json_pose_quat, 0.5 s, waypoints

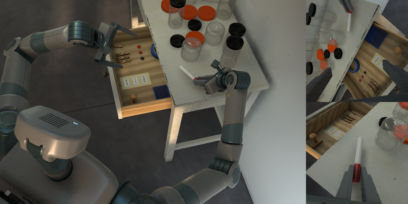R 732 -114 846, 21 61 -76, 95 -31 2, 17. L 613 178 985, 59 -30 -75, -79 0 -61, 128. Camera -58 -324 2012, 44 24 -87, 52 -85 3
{"right": {"position": [0.732, -0.114, 0.846], "rotation": [0.196, -0.757, -0.556, -0.283], "gripper": 0.017}, "left": {"position": [0.613, 0.178, 0.985], "rotation": [0.124, -0.626, 0.696, -0.330], "gripper": 0.128}}

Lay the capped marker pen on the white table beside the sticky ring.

{"right": {"position": [0.732, -0.112, 0.823], "rotation": [0.200, -0.762, -0.550, -0.277], "gripper": 0.000}, "left": {"position": [0.612, 0.178, 0.985]}}
